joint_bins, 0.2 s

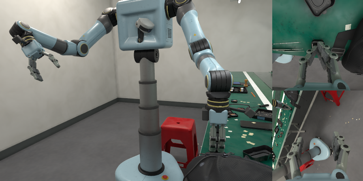R joints 50 10 60 48 -105 156, 612 -188 290, 4 63 -77, 53 -67 -52, 76. L joints 35 21 41 17 -77 -99, 519 451 22, 2 1 -100, 99 12 2, 0. Torso joints 539. Camera 1142 469 354, -88 -43 -20, -43 90 -5

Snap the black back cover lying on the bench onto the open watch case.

127 128 129 129 128 128 186 124 131 153 129 110 133 1 128
